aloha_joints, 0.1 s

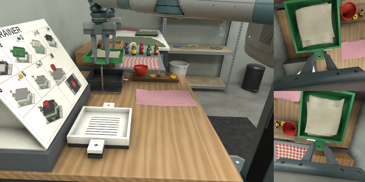R joints 91 39 -92 69 92 -88 -59, 738 -307 150, 1 0 -100, 100 0 1, 40. L joints 91 -13 -94 33 94 -90 -44, 741 -76 148, -1 0 -100, -100 0 1, 40. Torso joints 686. Base. Camera 583 792 406, 0 -91 -42, -100 -1 3
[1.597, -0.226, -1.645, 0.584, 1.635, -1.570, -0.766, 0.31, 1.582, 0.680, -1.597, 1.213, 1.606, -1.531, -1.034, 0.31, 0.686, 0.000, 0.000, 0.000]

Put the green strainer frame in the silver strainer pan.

[1.581, -0.218, -1.651, 0.600, 1.620, -1.548, -0.761, 0.22, 1.565, 0.668, -1.599, 1.193, 1.603, -1.523, -1.034, 0.22, 0.686, 0.000, 0.000, 0.000]
